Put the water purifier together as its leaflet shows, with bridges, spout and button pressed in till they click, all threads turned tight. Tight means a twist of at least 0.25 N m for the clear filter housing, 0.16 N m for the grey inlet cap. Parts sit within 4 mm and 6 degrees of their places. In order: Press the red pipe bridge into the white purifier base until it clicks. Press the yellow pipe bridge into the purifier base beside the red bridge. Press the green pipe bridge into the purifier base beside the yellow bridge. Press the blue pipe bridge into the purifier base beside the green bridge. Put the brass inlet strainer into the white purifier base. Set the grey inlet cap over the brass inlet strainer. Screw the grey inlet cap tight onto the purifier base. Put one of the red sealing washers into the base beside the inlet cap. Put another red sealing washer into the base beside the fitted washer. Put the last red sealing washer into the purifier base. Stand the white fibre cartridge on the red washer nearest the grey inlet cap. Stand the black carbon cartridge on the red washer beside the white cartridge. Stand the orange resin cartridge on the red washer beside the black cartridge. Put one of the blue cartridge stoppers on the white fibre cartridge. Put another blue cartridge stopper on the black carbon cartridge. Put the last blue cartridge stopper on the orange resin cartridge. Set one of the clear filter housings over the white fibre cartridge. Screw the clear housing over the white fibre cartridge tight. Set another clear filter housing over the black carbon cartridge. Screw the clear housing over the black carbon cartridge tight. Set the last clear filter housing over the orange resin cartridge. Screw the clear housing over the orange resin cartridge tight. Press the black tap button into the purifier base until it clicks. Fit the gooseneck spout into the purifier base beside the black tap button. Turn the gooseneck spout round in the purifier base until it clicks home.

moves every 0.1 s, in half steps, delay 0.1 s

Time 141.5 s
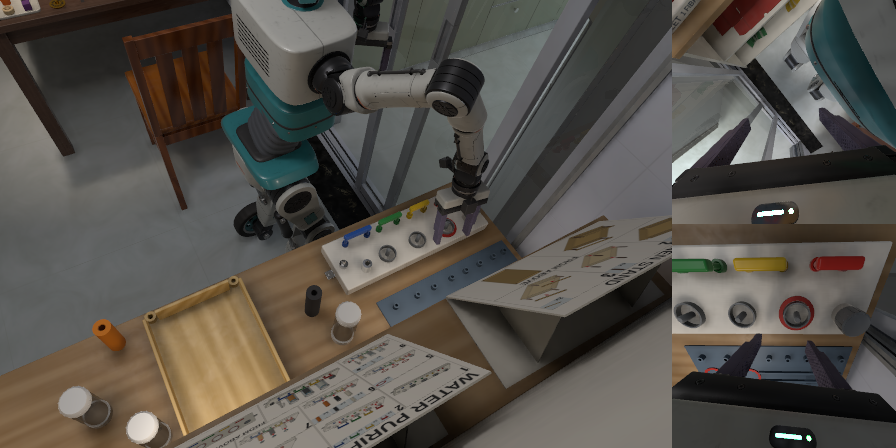C558 R605774412508597479594500533082e566643413 L535737525500600500400500499128e500628576

R495472429496528499500
R497478445497522500500
R499486462497516500500
R498494480497508500500
hold
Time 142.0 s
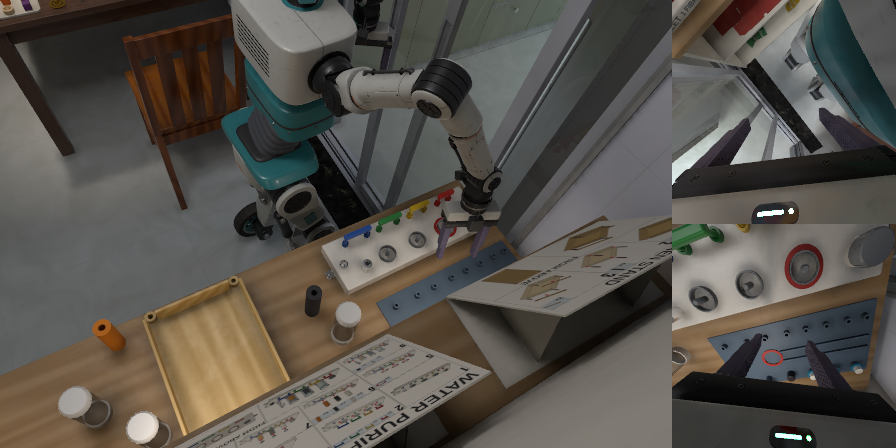C558 R604768395503597476600499510082e559641409 L535737525500600500400500499128e500628576

hold
hold
B496500501
B485500503
R498500499 B470500507
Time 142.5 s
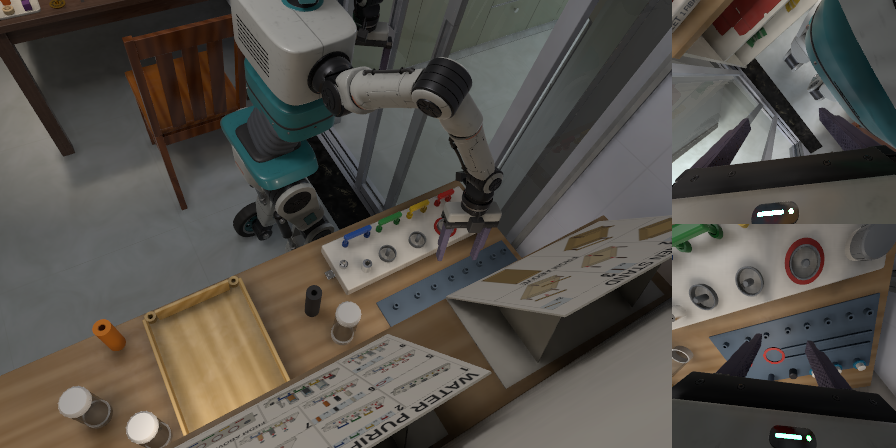C558 R604767395503597475600500509082e559640409 L535738524500600500400500499128e499628576

B456500510
B447499512
B444499513
B446499513
B452500512
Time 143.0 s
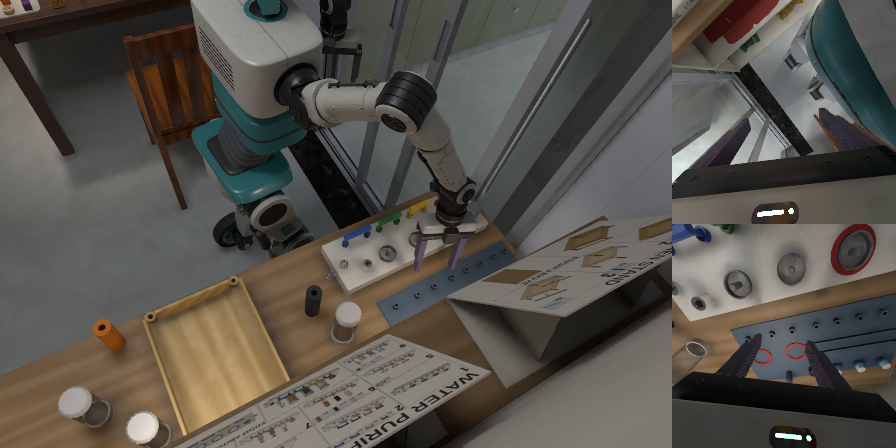C558 R586767385504597475599499513082e543640399 L512737512500600500400500495128e477628564

B463500509
B478500505
hold
hold
hold
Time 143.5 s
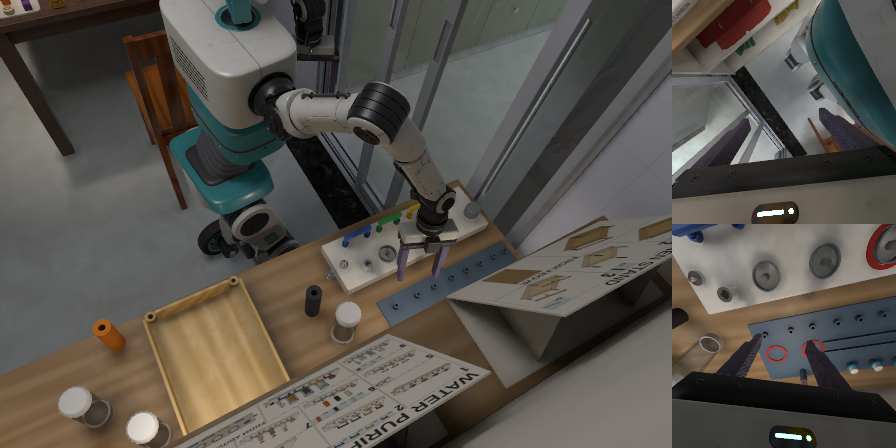C558 R577767380505597475599499515082e531640392 L500737505501600500400501493128e461628554

hold
hold
hold
hold
R500508484500506500500
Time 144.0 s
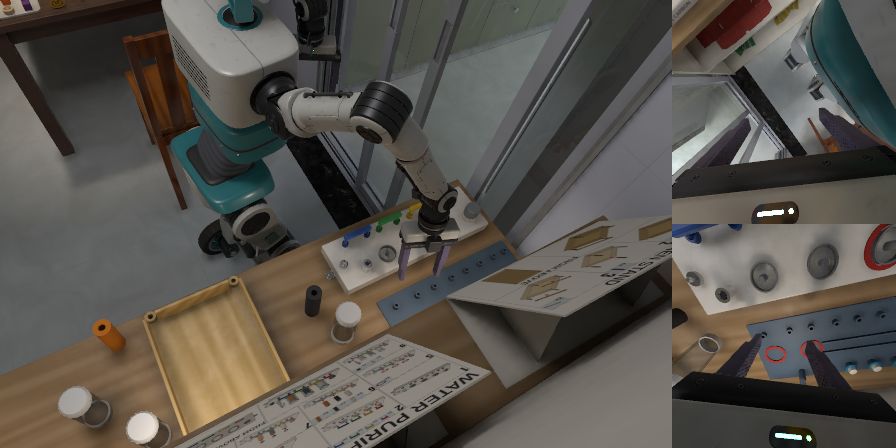C558 R578767380504597475599499515082e532640392 L500738505500600500400500493128e462628555

R500518469499514502500
R502528452497520500500
R502536439497526500500
R502538430497528500500
R502540428497530500500
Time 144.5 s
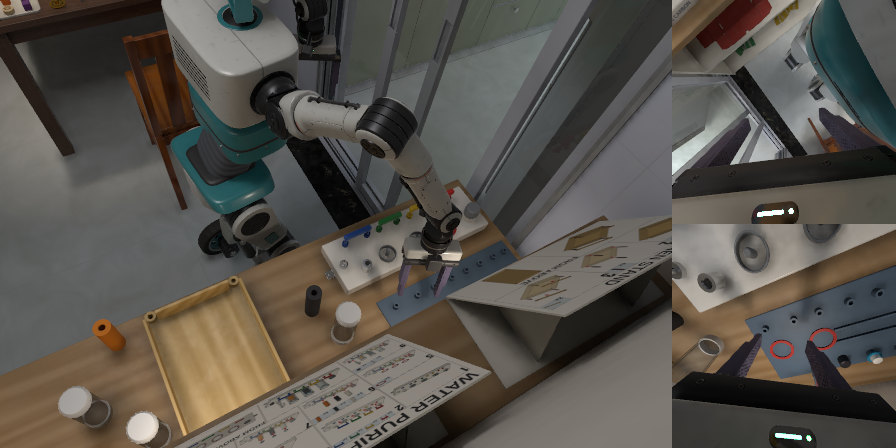C558 R578774368499596473600500498082e535646389 L500737505500600500400500493128e461628554

R503538432496528499500
R502534439496526499500
R501526453497520500500
R500518469497514500500
R502508483
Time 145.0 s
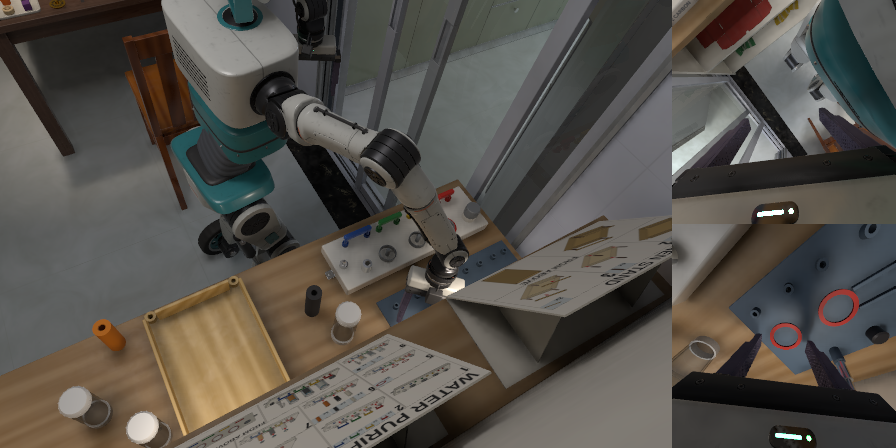C558 R578783353492596472597500475082e539658383 L500737505500600500400500493128e461628555

R501502496
hold
hold
hold
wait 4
R500512497
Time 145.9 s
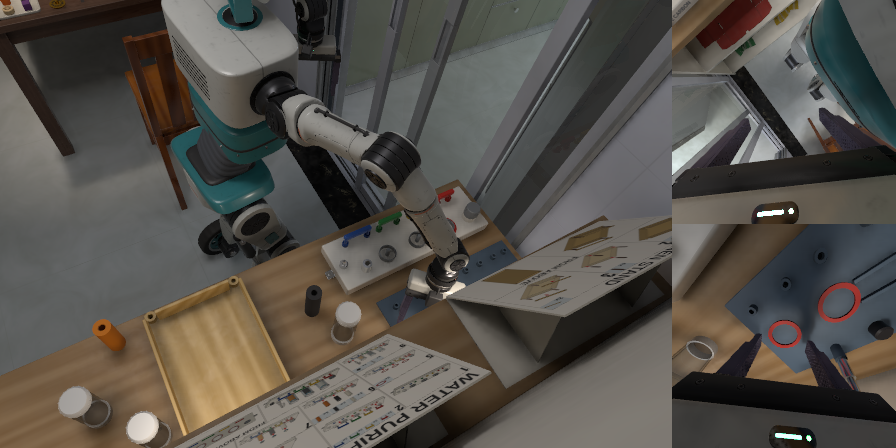C558 R578784351492596471596500473082e539660383 L500737505500600500400500493128e461628554

R500524494
R498528493
R498522493
R500512497
hold
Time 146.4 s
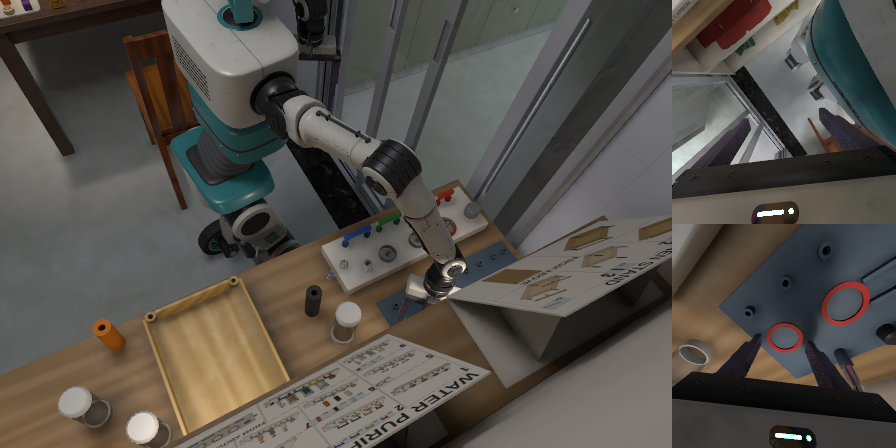C558 R578789350492596472596500473082e540664381 L500738505500600500400500493128e461628554

hold
R500504500502500501478
hold
hold
hold
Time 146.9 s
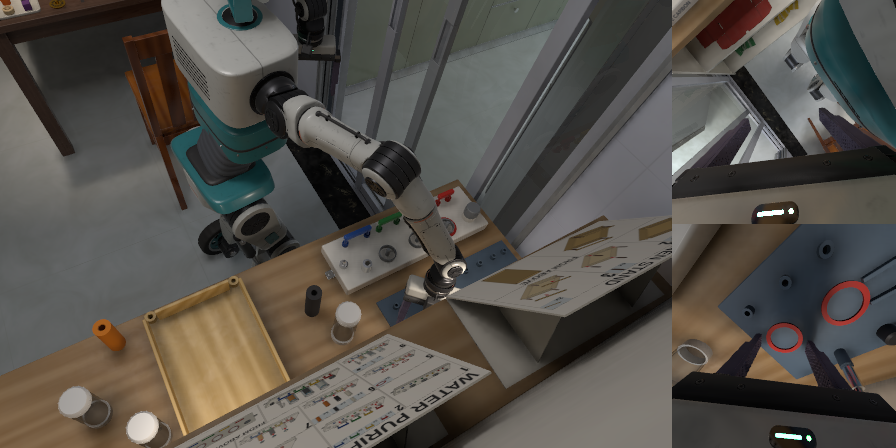C558 R578789350492596472596500474082e540664381 L500737505500600500400500493128e461628554

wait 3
R497504500500500500496
hold
hold
R497484503
R498464511500496500500
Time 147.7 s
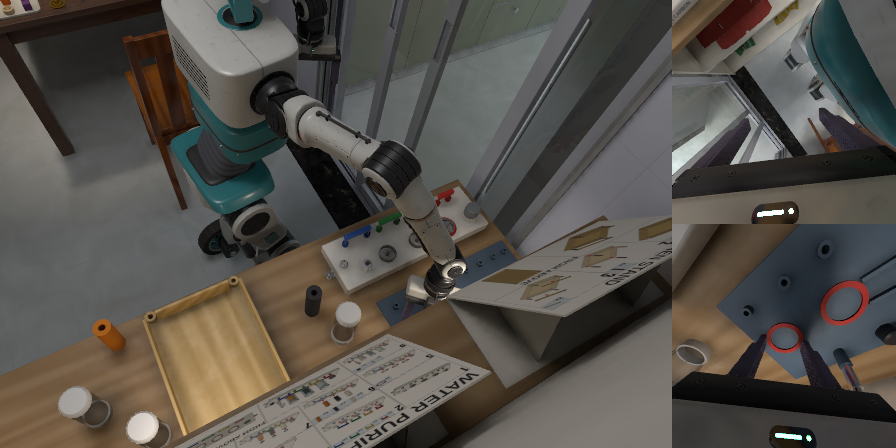C558 R578788350492596472596500474063e540663382 L500738505500600500400500493128e461628554

R505456541500482500500
R507462572502470501500
R508466589500462503500
R509466597500458500500e495454533
R508468602500456500500
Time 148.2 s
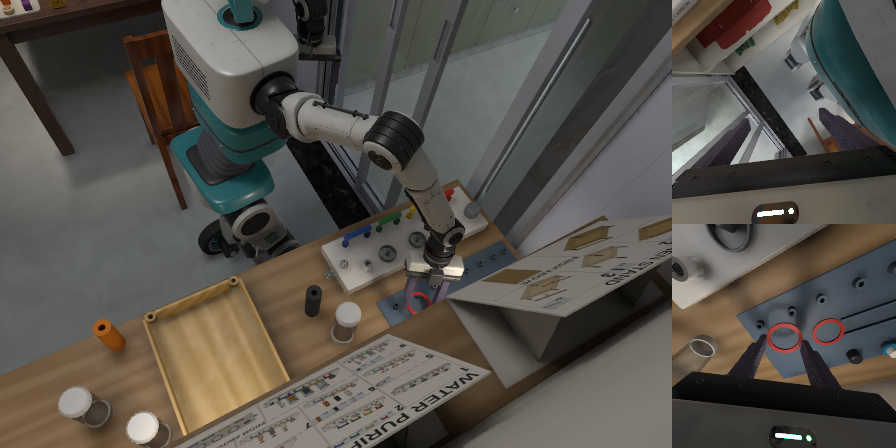C558 R580778366499595470600500498063e539652388 L500738505500600500400500493128e462628554

R509468603502456501500
R511468601502458501500
R509468600502458501500
R508468602502458501500
R509470600502458501500e491490498
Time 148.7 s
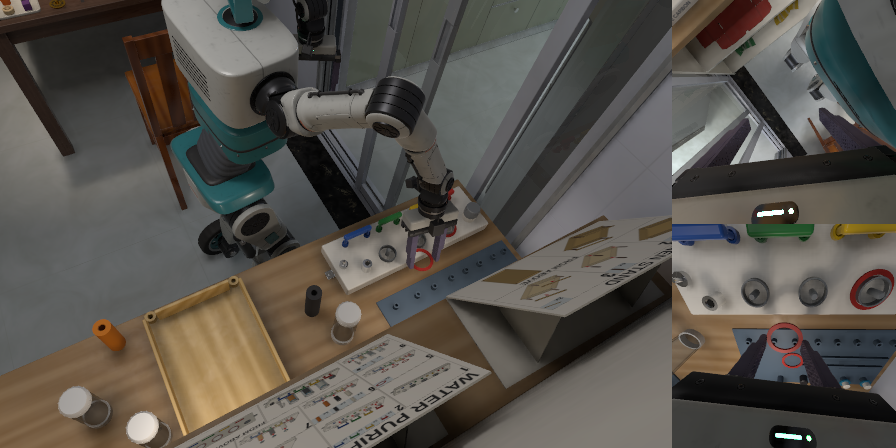C558 R582768397512595473591501542063e538640399 L500737505500600500400500493128e461628554

R508484589503456500500e496504489
R508502573503458500500e508510499
R505522544500468500500e519516503
R503530518500480500500e520520498
R502522504503490500500e510512498
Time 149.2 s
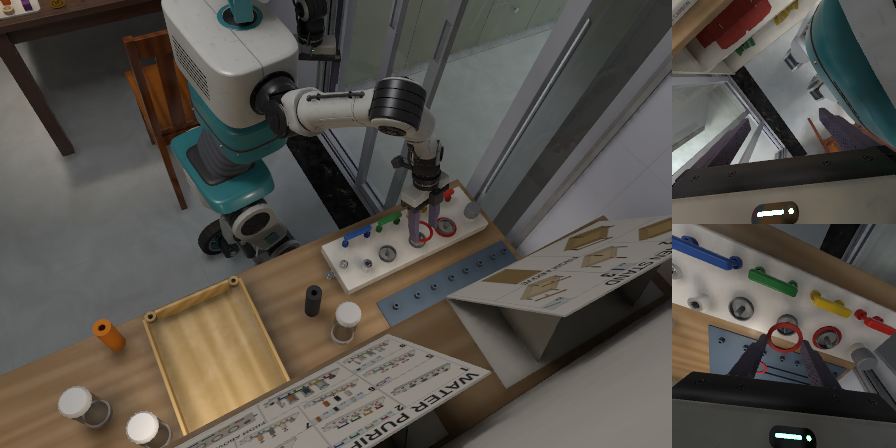C558 R584769413519595478573501568063e540642398 L500738505500600500400500493128e462628554

Re501504498
hold
hold
R500516500498500499500
R503534500
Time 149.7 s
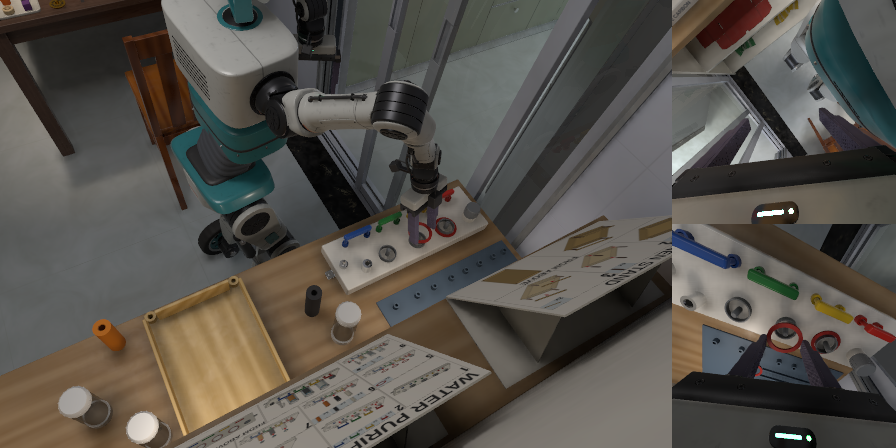C558 R584771413520596479571500570063e541644398 L500737505500600500400500493128e461628554

R503540500498500499500
R503536500
R500530500
R500526500
R500516500
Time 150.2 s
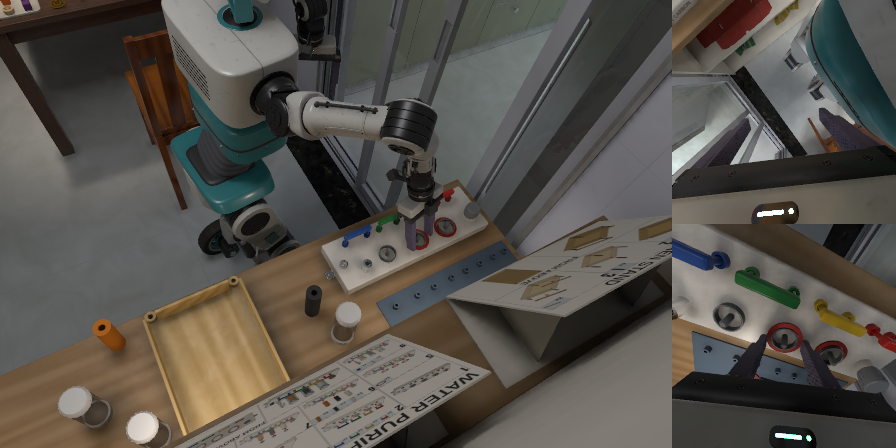C558 R585781413521595478571500570063e546652396 L500737505500600500400500493128e461628554

hold
R500504500500500500500
hold
hold
R500502500500500500512
R500500500
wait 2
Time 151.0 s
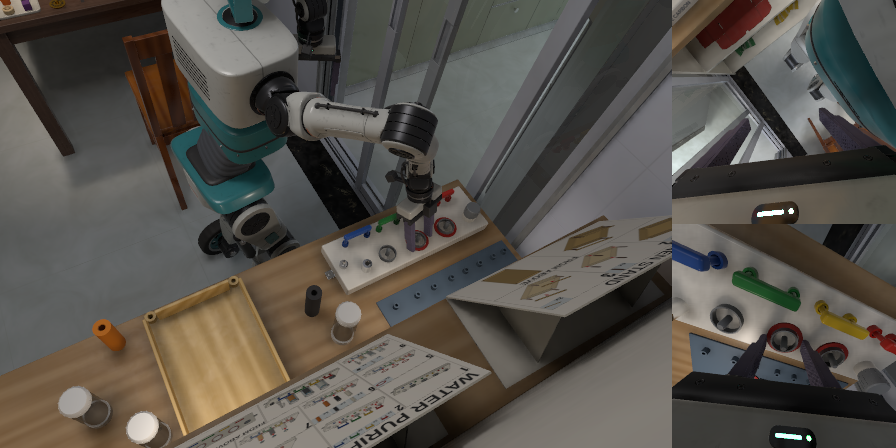C558 R585781413522595478571500570063e547653395 L500738505500600500400500493128e462628554

hold
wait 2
R500500500
hold
hold
R502488489500502500507e493482508
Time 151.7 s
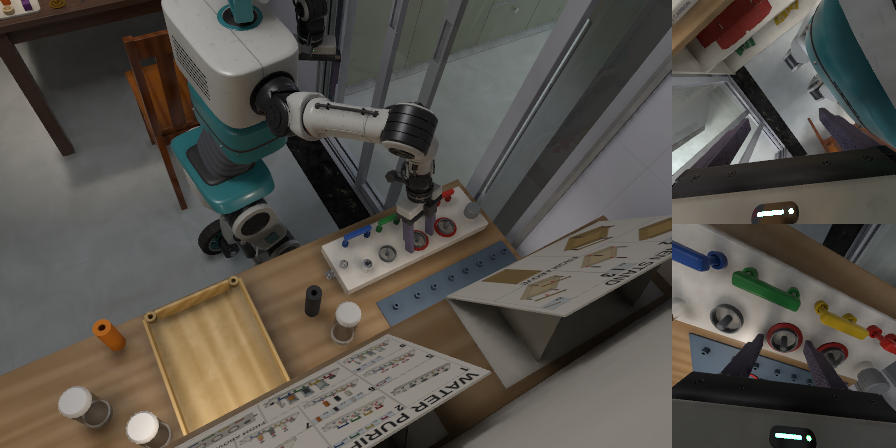C558 R585781413522595478571500570075e547653395 L500737505500600500400500493128e461628554

R506476471500504500500
R515478442503508503500
R522488413505512504500
R528496397505514504500
R529500396505516504500
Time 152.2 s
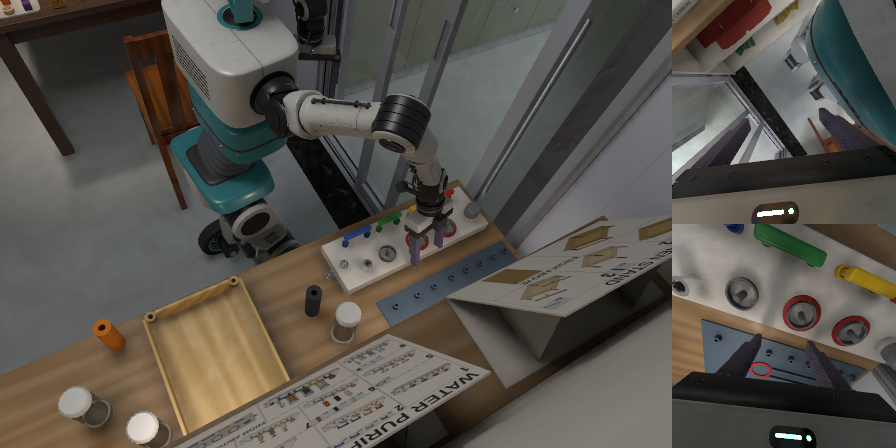C558 R588777398518596479576500565082e542648394 L500737505500600500400500493128e461628555

R535506398505516504500
R539516402503514505500
R544524409503514505500
R543526419503512503500
R533522436502510501500
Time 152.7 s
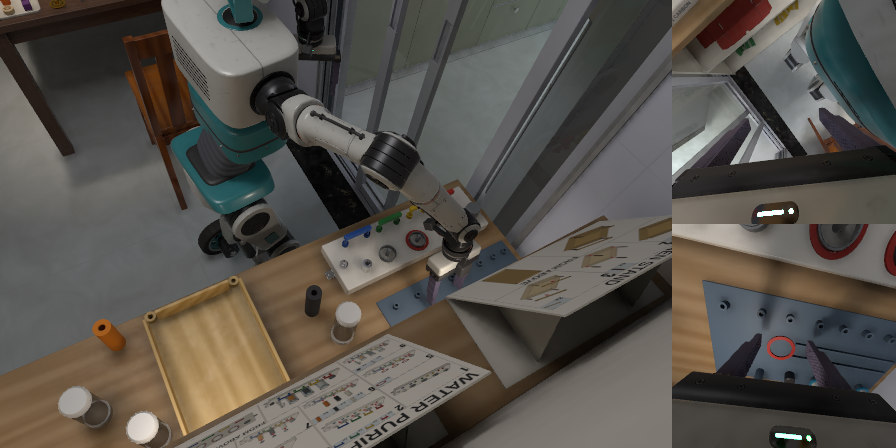C558 R599781372511598482585500553082e539660382 L500737505500600500400500493128e461628555

R524514457500508500500
R513506479
hold
R501500498
hold
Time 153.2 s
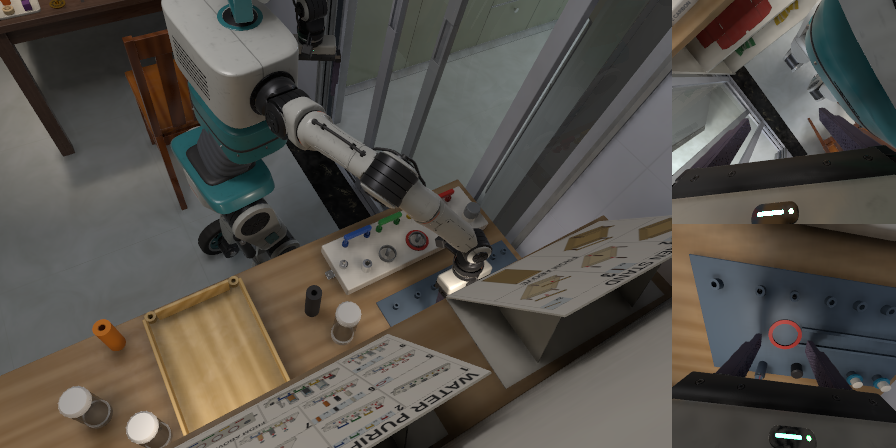C558 R603784364510598482587500549082e540668379 L500737505500600500400500493128e461628554

R500500500
R500502500
R501512498
R503524497502500501500
R504526495
R504524495
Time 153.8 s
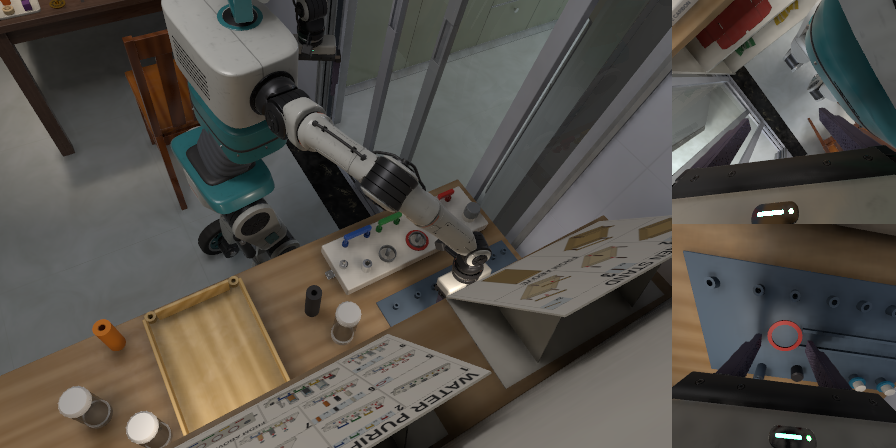C558 R603788363509598483587501549082e541672378 L500738505500600500400500493128e461628554

hold
R500514497500500500478
hold
hold
hold
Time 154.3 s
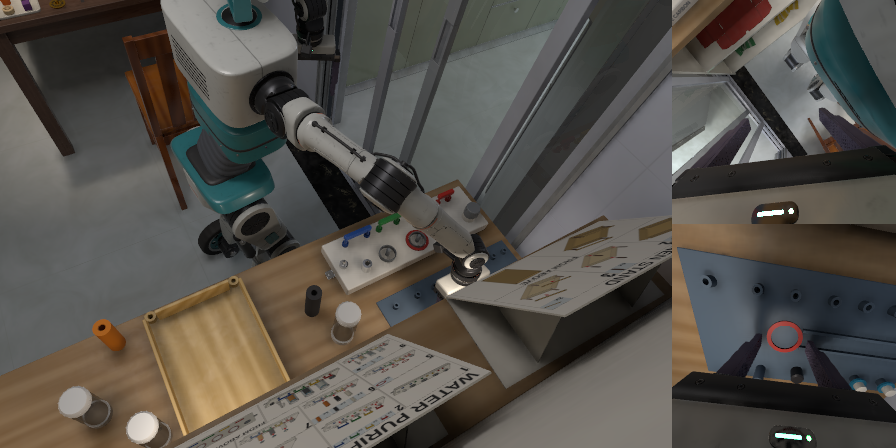C558 R604788363511598483587499550082e540672378 L500737505500600500400500493128e462628554

hold
hold
hold
hold
R501502498500500500500
hold
